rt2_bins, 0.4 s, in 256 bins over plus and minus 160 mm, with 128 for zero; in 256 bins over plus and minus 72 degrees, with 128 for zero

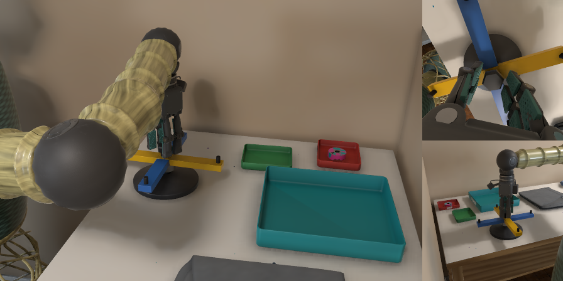R 544 -145 104, -1 0 -100, 51 -86 -1, 46. Base. Camera 442 -1163 614, 18 88 -44, 98 -20 1

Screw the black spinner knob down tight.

0 128 128 129 128 128 128 205 128 128 128
